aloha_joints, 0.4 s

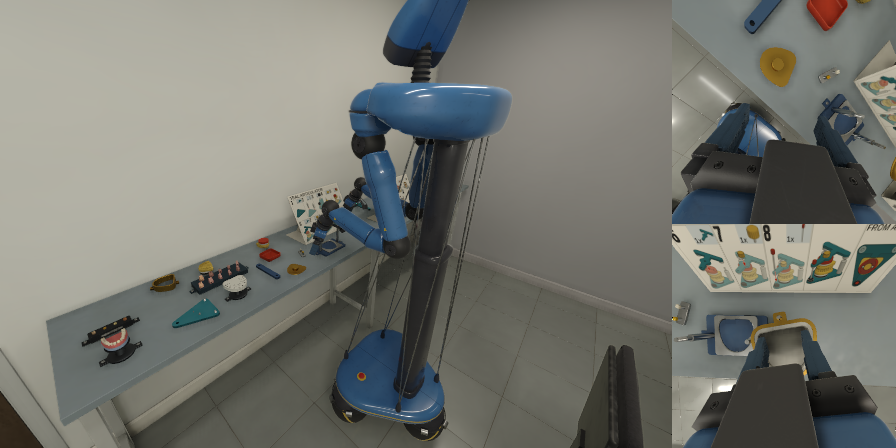R joints -10 -6 118 0 -87 -1, 477 -149 1014, 41 6 -91, 19 -98 2, 48. L joints 2 -30 136 0 -81 35, 343 223 1015, 42 1 -91, 54 -81 24, 94. Torso joints 832. Base. Camera -467 978 1622, 61 -68 -41, -74 -67 1
[0.028, -0.518, 2.376, 0.000, -1.420, 0.605, 1.00, -0.171, -0.099, 2.057, -0.007, -1.526, -0.021, 0.51, 0.832, 0.000, 0.000, 0.000]

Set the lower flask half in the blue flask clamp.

[0.029, -0.519, 2.377, 0.001, -1.418, 0.604, 1.00, -0.465, -0.002, 1.973, -0.172, -1.565, 0.367, 0.56, 0.832, 0.000, 0.000, 0.000]
